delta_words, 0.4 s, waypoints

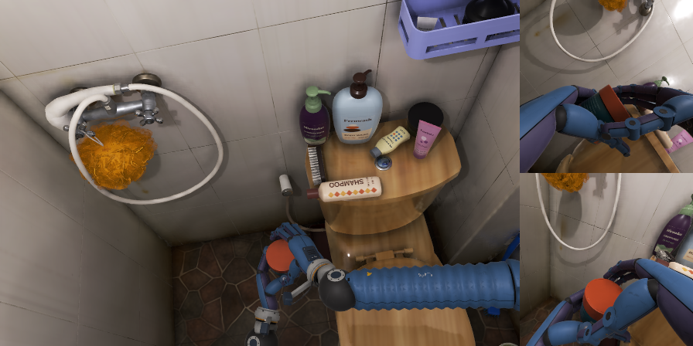R -110 1157 313, -51 86 9, -16 -20 97, 102, tips 15 -17 141, 23 100 142, 6 100 142, -10 101 137. L -76 1183 324, 76 -23 61, 62 -1 -78, 70, tips 15 -1 145, 23 -89 142, 6 -82 142, -11 -84 138. Camera 1859, -13 89 43, 99 14 0

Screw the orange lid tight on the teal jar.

R right 1 tipaway 0 close 5t500504501i500496500m500496500r500496500 L right 0 tipaway 1 close 15t501476502i499521499m500512497r500507499
